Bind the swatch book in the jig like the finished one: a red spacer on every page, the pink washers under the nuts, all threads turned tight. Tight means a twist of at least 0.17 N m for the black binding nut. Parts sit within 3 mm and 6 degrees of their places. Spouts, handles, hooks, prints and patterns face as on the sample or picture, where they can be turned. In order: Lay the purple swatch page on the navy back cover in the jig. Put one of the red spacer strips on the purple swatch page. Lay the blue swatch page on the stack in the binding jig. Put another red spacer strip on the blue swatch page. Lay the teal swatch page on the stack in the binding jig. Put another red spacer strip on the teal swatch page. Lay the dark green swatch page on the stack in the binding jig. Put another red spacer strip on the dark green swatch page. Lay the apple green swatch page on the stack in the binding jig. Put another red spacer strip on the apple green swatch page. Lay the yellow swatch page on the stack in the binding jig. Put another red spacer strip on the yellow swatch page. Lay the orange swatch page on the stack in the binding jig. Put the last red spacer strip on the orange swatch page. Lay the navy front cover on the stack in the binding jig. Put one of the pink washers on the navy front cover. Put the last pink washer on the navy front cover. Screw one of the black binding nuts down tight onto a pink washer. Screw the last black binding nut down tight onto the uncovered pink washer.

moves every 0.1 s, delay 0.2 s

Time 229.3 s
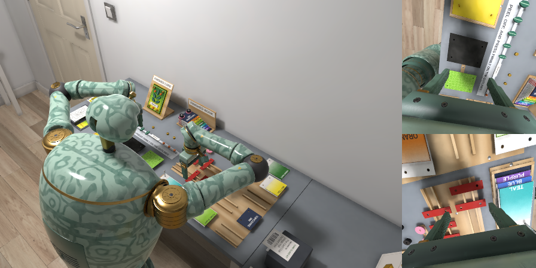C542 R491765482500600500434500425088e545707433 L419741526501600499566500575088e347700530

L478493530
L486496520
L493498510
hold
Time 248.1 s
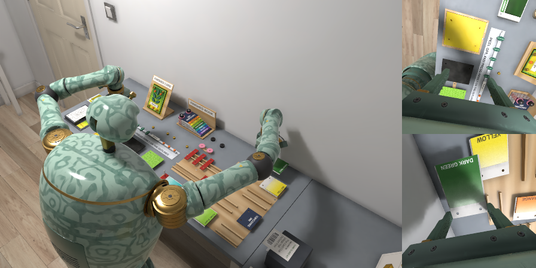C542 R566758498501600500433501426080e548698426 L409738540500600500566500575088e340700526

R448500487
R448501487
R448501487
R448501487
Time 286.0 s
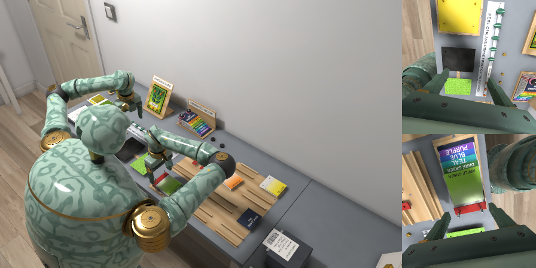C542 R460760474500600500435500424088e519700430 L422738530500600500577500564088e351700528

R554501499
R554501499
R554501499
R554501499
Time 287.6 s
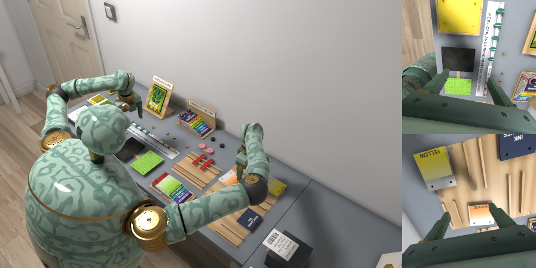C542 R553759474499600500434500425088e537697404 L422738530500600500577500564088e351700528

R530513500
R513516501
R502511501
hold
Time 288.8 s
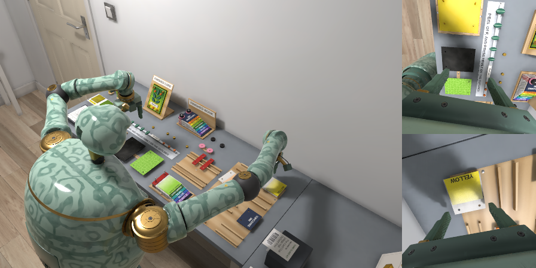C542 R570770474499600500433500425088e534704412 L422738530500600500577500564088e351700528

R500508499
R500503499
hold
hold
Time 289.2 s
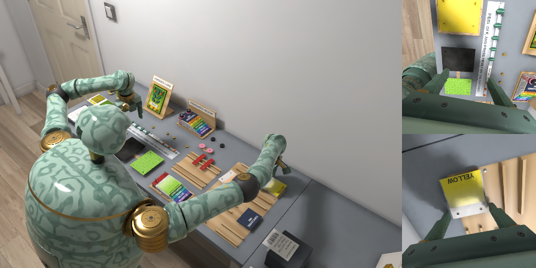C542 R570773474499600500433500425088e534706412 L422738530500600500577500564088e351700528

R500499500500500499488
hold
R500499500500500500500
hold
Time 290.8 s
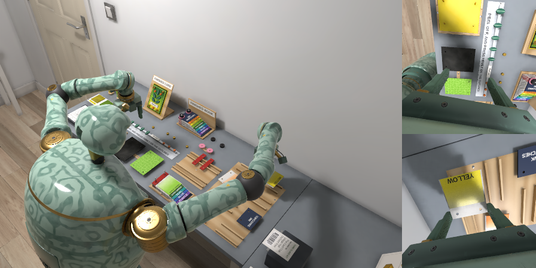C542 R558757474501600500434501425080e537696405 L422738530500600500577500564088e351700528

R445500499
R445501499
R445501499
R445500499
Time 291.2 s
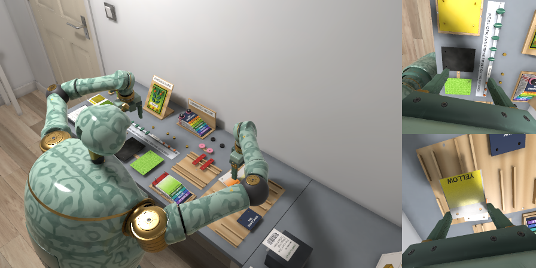C542 R535757473500600500434500425080e538696401 L422738530500600500577500564088e351700528

R445500500500499500500
R445501500
R445501499
R446500499
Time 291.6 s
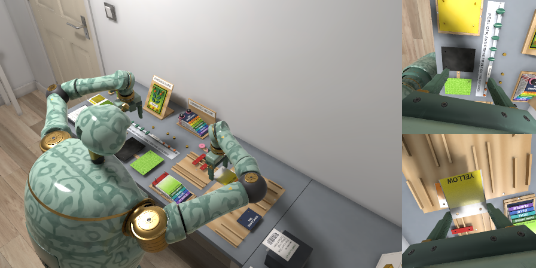C542 R509757473501600500434500425080e537696406 L422738530500600500577500564088e351700528

R446500499
R445500499
R446500499
R446500499
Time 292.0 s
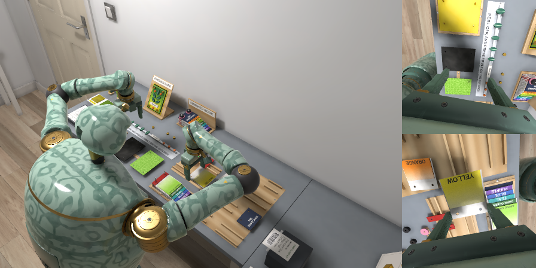C542 R488757473500600500434500425080e531697415 L422738530500600500577500564088e351700528

R447500500501500500500
R451500499
R462500499
R475500499
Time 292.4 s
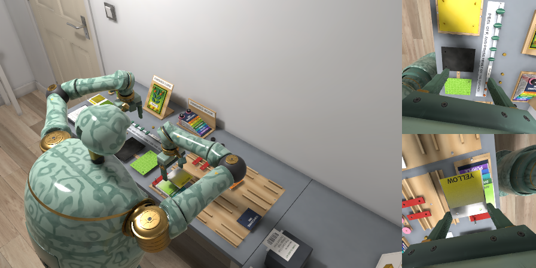C542 R463758473501600500434500425080e522699428 L422738530500600500577500564088e351700528

R488500500
hold
hold
R501499499
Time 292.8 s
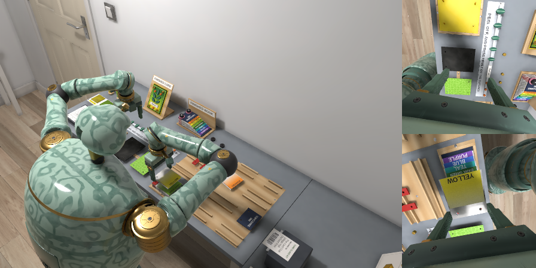C542 R459758473500600500434500425080e518699431 L422738530500600500577500564088e351700528

hold
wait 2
R499500500
R498500501
R496501502500499500500
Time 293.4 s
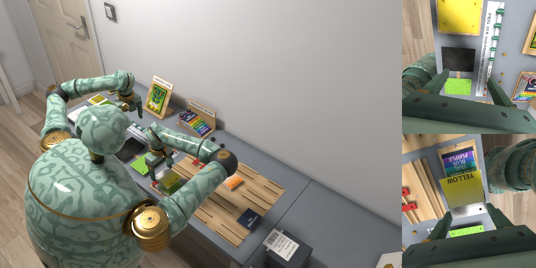C542 R459758473500600500434500425080e518699431 L422738530500600500577500564088e351700528

R496501503
R496502502
R496502502
R497503501
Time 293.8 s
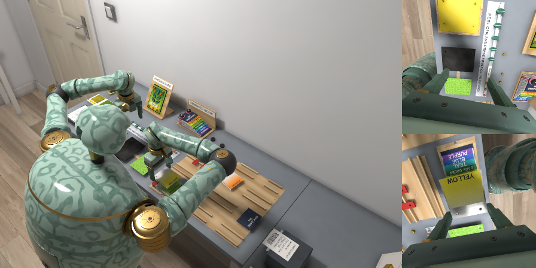C542 R458758474500600500435500424080e517700433 L422738530500600500577500564088e351700528

R498504500
R499505500
R500504500500499500500
R500504499
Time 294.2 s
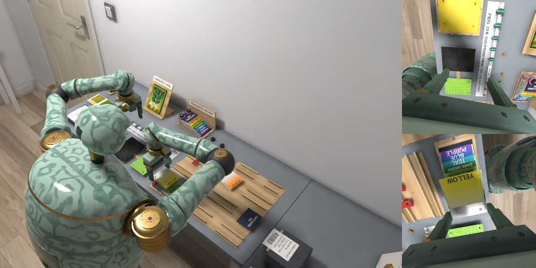C542 R456760474500600500435500424080e516701433 L422738530500600500577500564088e351700528

R500505499e502508499
R500505499
R500505500
R500504499
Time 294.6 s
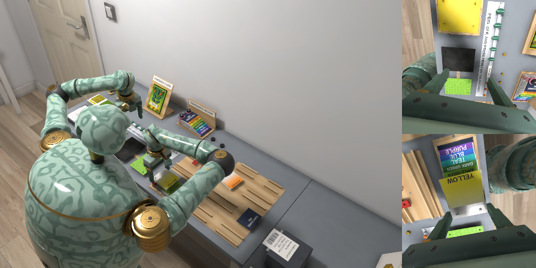C542 R456762474500600500435500424080e516703433 L422738530500600500577500564088e351700528

R500504499
R500503499
R500499499
hold
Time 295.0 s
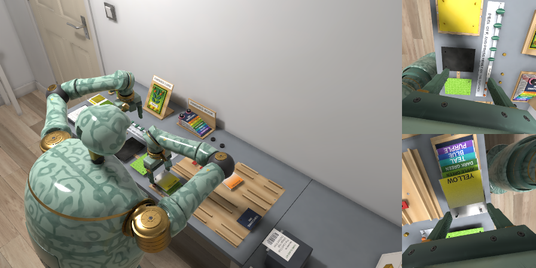C542 R456764474500600500435500424080e516704433 L422738530500600500577500564088e351700528

hold
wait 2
R500500500
hold
hold
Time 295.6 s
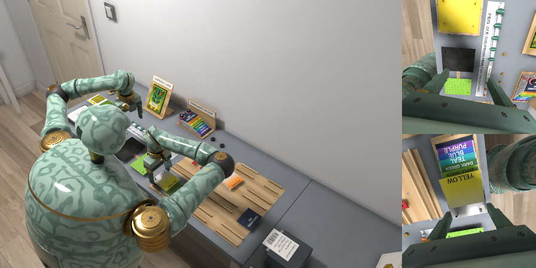C542 R456764474500600500435500424080e516704433 L422738530500600500577500564088e351700528

R500500501
R499500500
hold
R500500499
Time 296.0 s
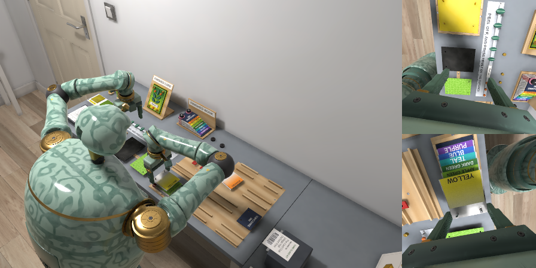C542 R456764474500600500435500424080e516704434 L422738530500600500577500564088e351700528

R501500500
R501501499
R499502499
hold
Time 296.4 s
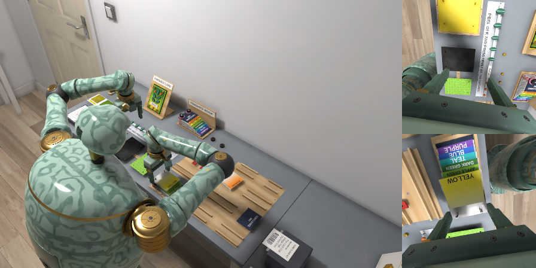C542 R457764474500600500435500424080e516704433 L422738530500600500577500564088e351700528

hold
hold
R500502499
R500504499
R500505499
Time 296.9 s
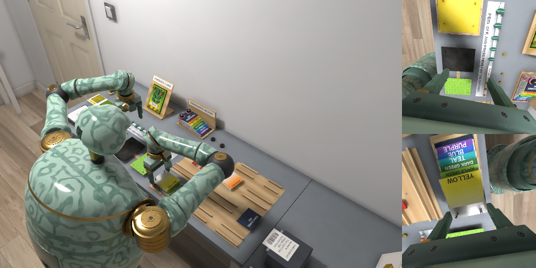C542 R456765474500600500435500424080e516705433 L422738530500600500577500564088e351700528

R500505500500500500510
R500503500500500500508
R500501499
R500500499
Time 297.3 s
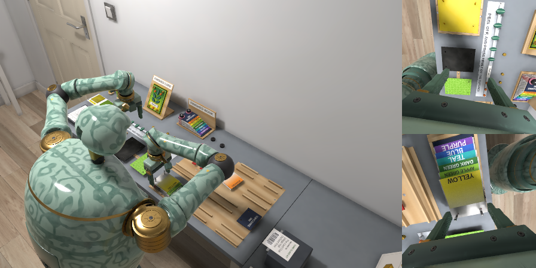C542 R457767474500600500435500424088e516706433 L422738530500600500577500564088e351700528

hold
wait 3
R500491500
R502482500
R512476502
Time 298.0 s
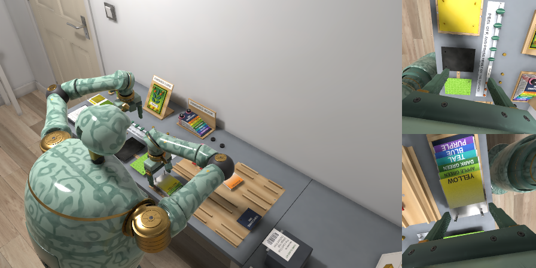C542 R457767474500600500435500424088e516705433 L422738530500600500577500564088e351700528

R525475505
R538484512500501500500
R545495518
R545502527
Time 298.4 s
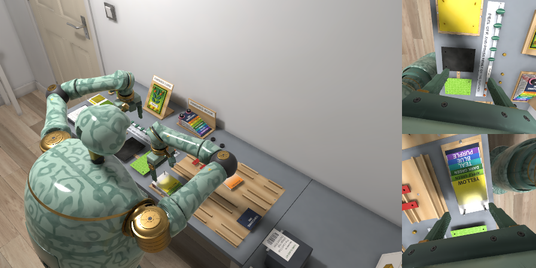C542 R464757476500600500435500424088e521698429 L422738530500600500577500564088e351700528

R541503535
R536503540500501500500
R535504541
R533507540
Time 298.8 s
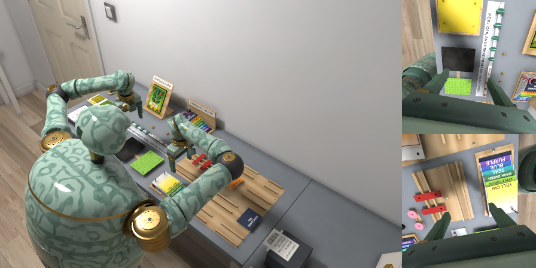C542 R483758489499600500435499424088e521698429 L422738530500600500577500564088e351700528

R530510537
R519514524
R508516511
R501511503
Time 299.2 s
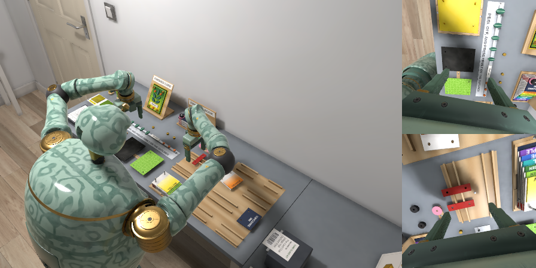C542 R497762506499600499434499425088e513700435 L422738531500600500577500564088e351700528

hold
hold
R500500500
hold
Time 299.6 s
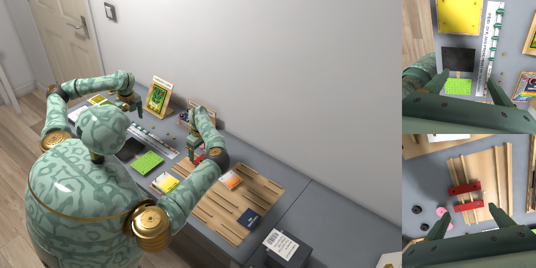C542 R498765507500600500434500425088e513702436 L422738530500600500577500564088e351700528

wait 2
R500504500
R500509500
R500513500
R500514501
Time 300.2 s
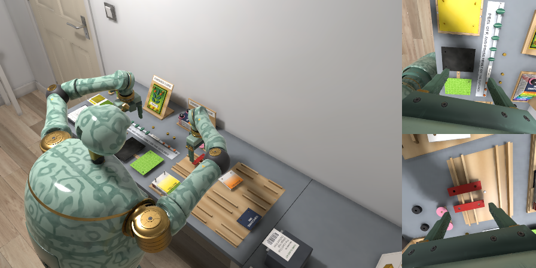C542 R498767507500600500434500425088e512703436 L422738530500600500577500564088e351700528

R499512500
R499508500e499509501
hold
hold
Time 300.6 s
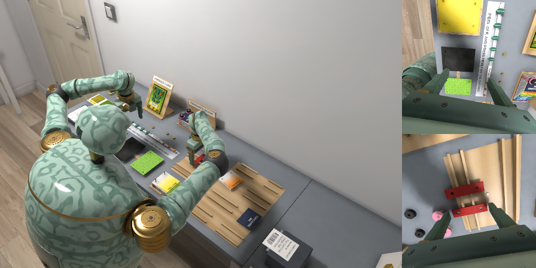C542 R498772507500600500434500425088e512707437 L422738530500600500577500564088e351700528

R500499499
R500499499500500500488
hold
hold
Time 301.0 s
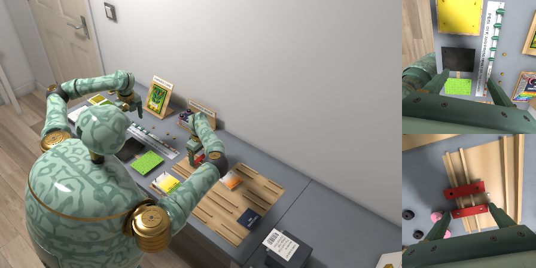C542 R498773507500600500434500425079e512708437 L422738530500600500577500564088e351700528

hold
R499500499500500500495
hold
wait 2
R500491500
